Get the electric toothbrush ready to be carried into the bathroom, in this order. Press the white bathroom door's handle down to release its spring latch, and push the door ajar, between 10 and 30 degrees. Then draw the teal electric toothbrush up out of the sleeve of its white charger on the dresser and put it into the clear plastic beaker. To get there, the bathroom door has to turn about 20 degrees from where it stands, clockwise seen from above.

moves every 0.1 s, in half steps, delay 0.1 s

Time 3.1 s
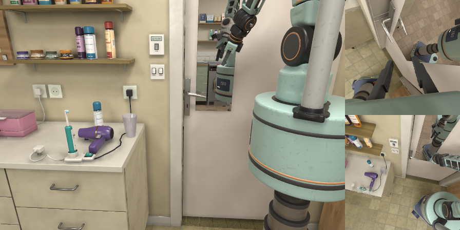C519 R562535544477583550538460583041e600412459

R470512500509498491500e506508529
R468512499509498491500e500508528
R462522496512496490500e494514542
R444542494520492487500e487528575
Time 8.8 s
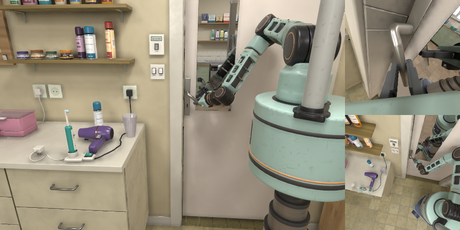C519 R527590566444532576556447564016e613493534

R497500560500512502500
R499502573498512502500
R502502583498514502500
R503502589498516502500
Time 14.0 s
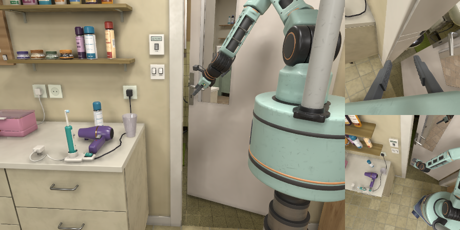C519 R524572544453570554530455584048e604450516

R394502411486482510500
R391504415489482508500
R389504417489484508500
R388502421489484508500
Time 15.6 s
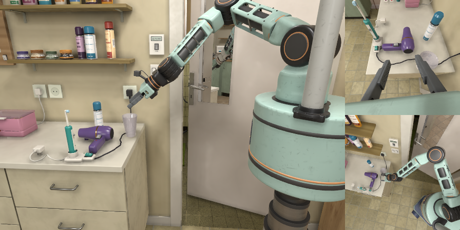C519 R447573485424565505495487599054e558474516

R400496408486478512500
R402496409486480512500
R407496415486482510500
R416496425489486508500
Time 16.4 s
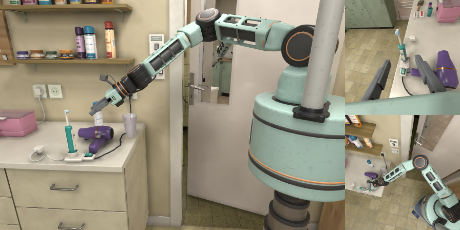C519 R416572457419555479475500597054e538491507

hold
hold
hold
hold
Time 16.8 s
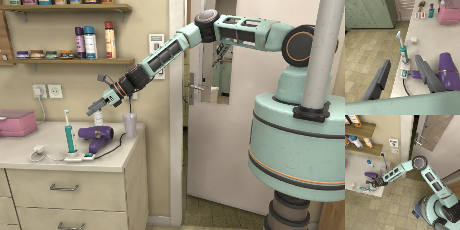C519 R415572456419554478474500597054e537491506

hold
R484512496
R467528491
R445548486
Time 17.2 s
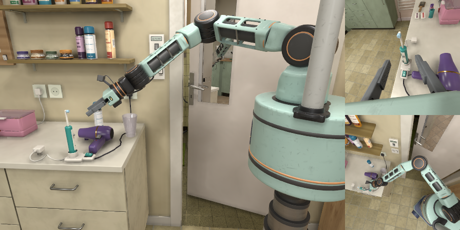C519 R414573456419554478474500597054e537492506

R434558482
R428562481
R426560479
R434554482
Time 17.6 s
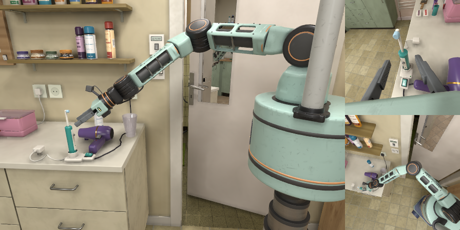C519 R402583453419554478474500596054e528501499

R444542486
R455532489
R465524491
R479514493
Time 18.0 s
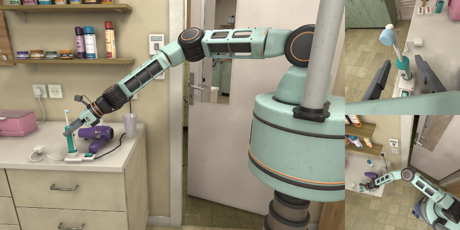C519 R392591450419554478474500597054e520509488

hold
hold
R500498502500500500460
R500498500500500500460
R500498500500500500460
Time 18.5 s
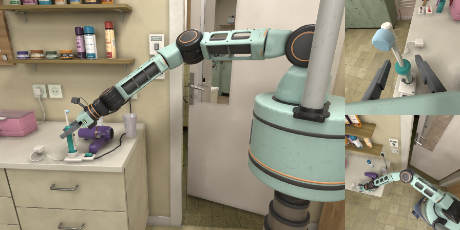C519 R390592450419554478474500597054e518512485

hold
R502498500500500500464
hold
hold
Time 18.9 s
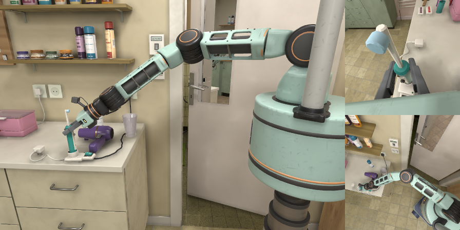C519 R390592450419554478474500597025e518511485

R500502500
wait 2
R500486500
R500466500
R500440500
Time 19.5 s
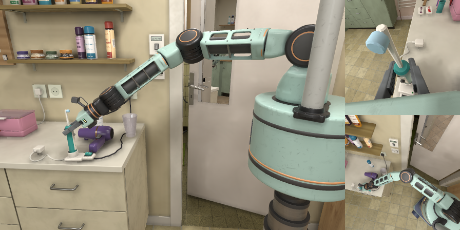C519 R390591450419554478474500597025e518511485

R502420500
R502402502
R507392507
R524396528
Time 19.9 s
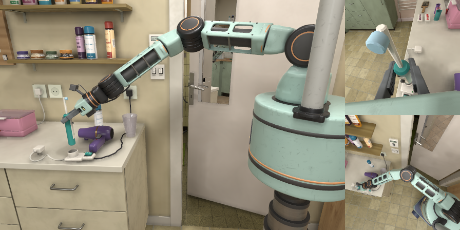C519 R390577450419554478474500597025e518500485

R545416553
R563450580
R571478592
R577498596
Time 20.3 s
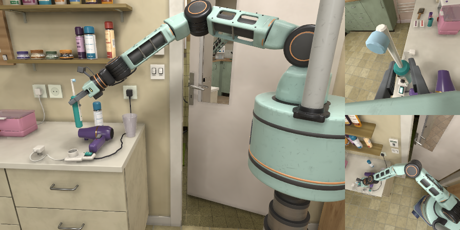C519 R398564460419554479474500597025e525485491

R576502598
R578500599
R577500596
R577500596
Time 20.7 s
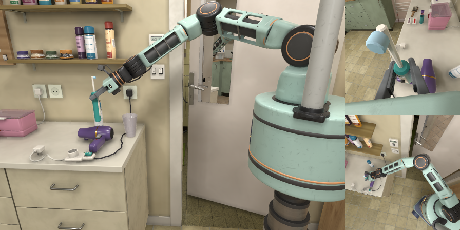C519 R412564477419554478474500597025e539484506

R576502598
R576502598
R577502596
R572500590
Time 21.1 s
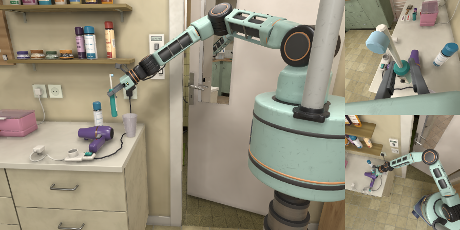C519 R425565494419554478474500597025e553484517

R563500578
R548500560
R534500543
R519500523
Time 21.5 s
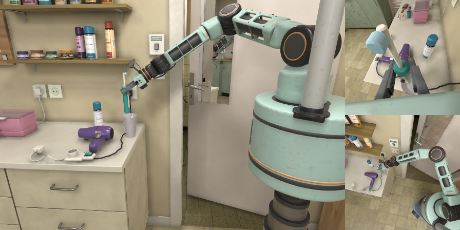C519 R436565508419554478474500596025e565483523

hold
hold
hold
hold
hold
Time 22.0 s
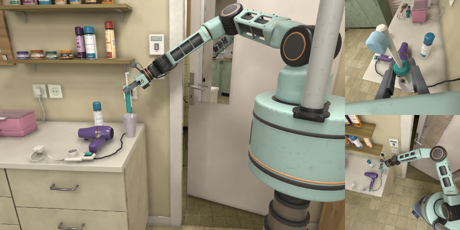C519 R437565510419554478474500597025e567483524

hold
hold
hold
R500496498
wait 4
R502516500
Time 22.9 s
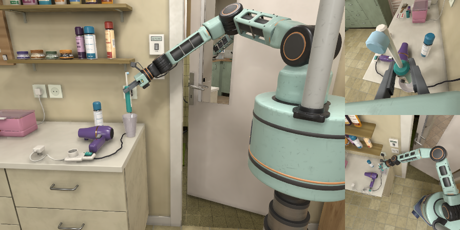C519 R437565510419554478474500597025e567483524

R502536500
R500566500
R500584500
R500596498
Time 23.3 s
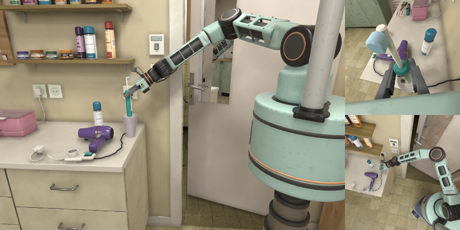C519 R437572510419554478474500596025e567488525

R502596500
R502580500
R502562500
R500542500
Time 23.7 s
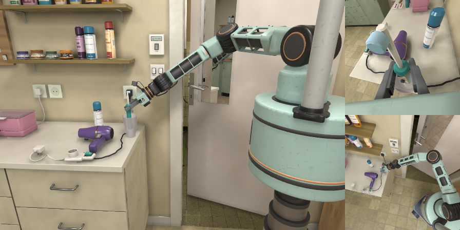C519 R437588510419554478474500596025e566503527

R500532500
R500524500
R502520498
R502512500
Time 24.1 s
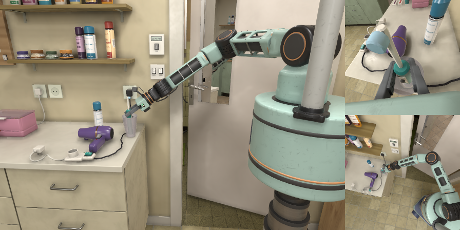C519 R437594510419554478474500596025e565510527

hold
hold
R500498500
hold
hold
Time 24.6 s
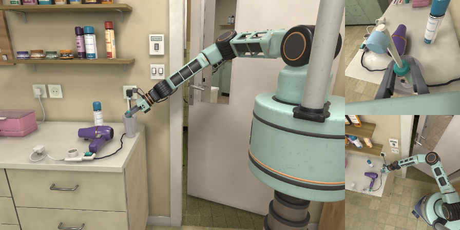C519 R437595510419554478474500596025e565511527

hold
R500500500500500500512
hold
hold
hold
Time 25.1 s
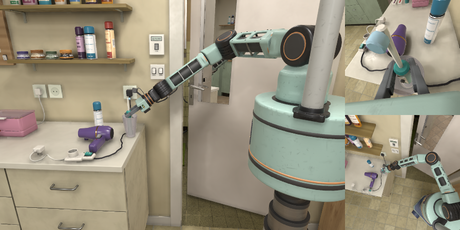C519 R437595510419554478474500596025e565511527

hold
hold
R502498498
R510494501
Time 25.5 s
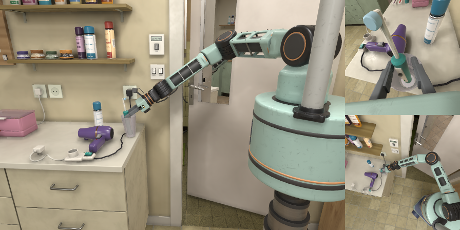C519 R437595510419554478474500597036e565511527

R521488505500500500505
R537476510
R549466511500500500521
R562452515
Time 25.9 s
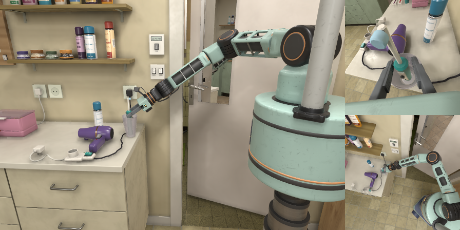C519 R440594510419554478474500597037e568509528

R568444516500500500535
R568442518
R564446516498500500507
R551456512
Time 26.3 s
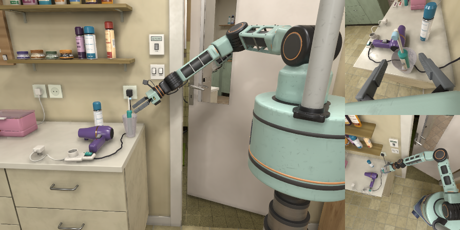C519 R451585514419554479474499597073e580501531

R539466508
R521480505
hold
R502498500
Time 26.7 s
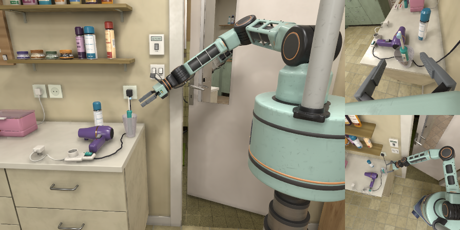C519 R459578515419554478474500597080e587494532

hold
hold
hold
hold
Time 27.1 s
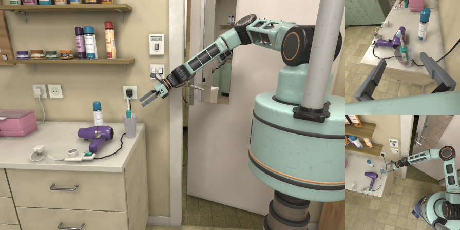C519 R459578516419554478474500597080e587494532

hold
hold
hold
hold
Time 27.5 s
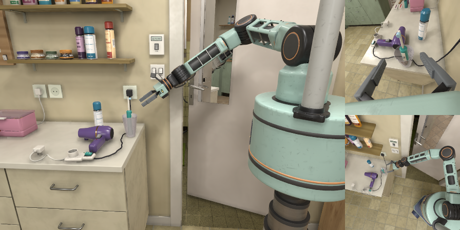C519 R459578516419554478474500597080e587494532

hold
hold
hold
hold
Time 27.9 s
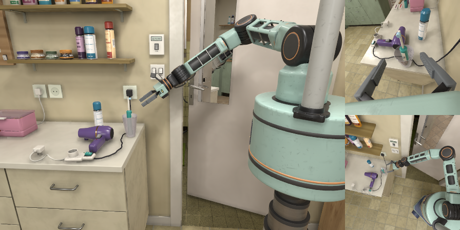C519 R459578516419554478474500597080e587494532

hold
hold
hold
hold
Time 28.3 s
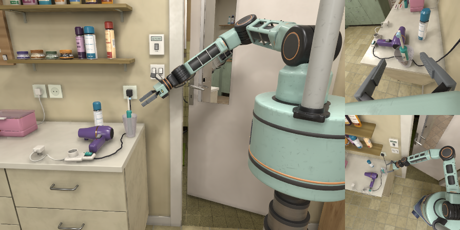C519 R459578516419554478474500597080e587494532

done
